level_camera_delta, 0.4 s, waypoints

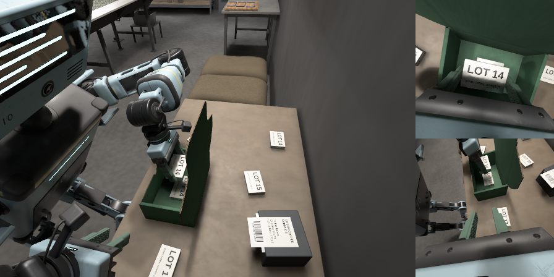R -193 412 172, 15 72 67, 98 -1 -21, 33. L -112 520 438, 28 96 -6, -19 -1 -98, 89. Base. Camera 625, -2 68 73, 100 3 0

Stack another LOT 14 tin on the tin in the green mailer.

R500500500 L495551483501501499495 B500500500
